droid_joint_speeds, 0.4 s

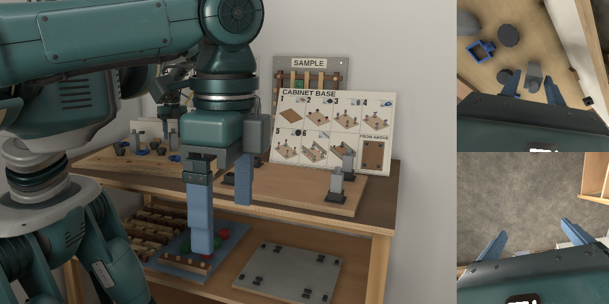R joints 100 48 -90 90 -83 98 -138, 502 -264 273, 0 0 -100, 0 100 0, 110. L joints 131 80 86 65 66 61 0, -115 725 76, 0 0 -100, 66 75 -1, 48. Torso joints 424. Base. Camera 647 -630 462, -35 89 -29, 93 36 0

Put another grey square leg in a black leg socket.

[0.00, 0.00, 0.00, 0.00, 0.00, 0.00, 0.00, 0.00, 0.01, 0.02, 0.03, -0.02, -0.02, -0.03, 0.01, 0.56, 0.000, 0.000, 0.000, 0.000]
